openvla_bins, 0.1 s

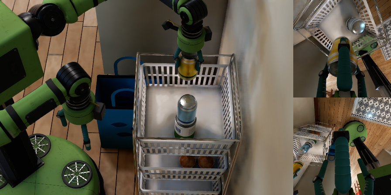R -165 88 1311, 1 56 83, -73 57 -38, 102. L 136 -117 1585, 1 57 82, -20 81 -55, 65. Camera 2240, -1 -56 -83

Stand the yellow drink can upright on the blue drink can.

128 128 128 128 128 128 255 128 137 122 128 128 128 138
